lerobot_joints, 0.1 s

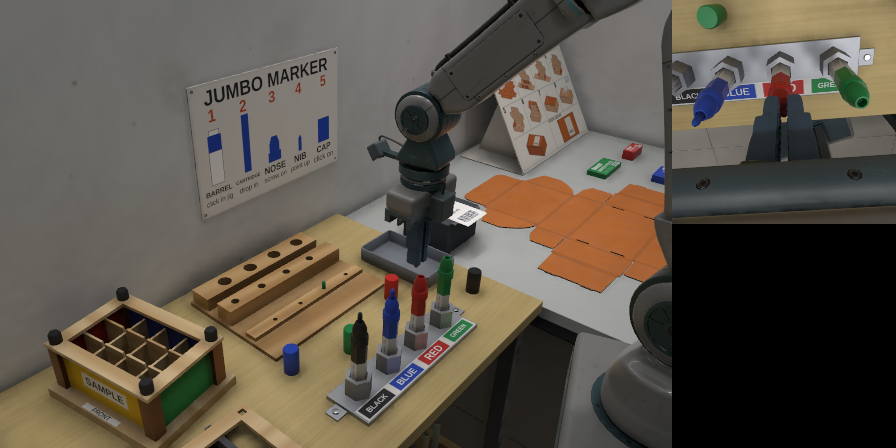R joints 26 8 12 127 -3 45 6, 412 -92 160, 0 -1 -100, -30 -95 0, 5. Torso joints 512. Camera 204 667 652, 36 -79 -49, -91 -41 0
{"j1.pos": 26.1, "j2.pos": 8.2, "j3.pos": 12.4, "j4.pos": 127.2, "j5.pos": -2.9, "j6.pos": 44.6, "j7.pos": 5.7, "grip.pos": 5, "t1.pos": 511.7}

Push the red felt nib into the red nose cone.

{"j1.pos": 25.8, "j2.pos": 7.0, "j3.pos": 12.6, "j4.pos": 129.4, "j5.pos": -2.5, "j6.pos": 43.9, "j7.pos": 6.0, "grip.pos": 0, "t1.pos": 511.7}
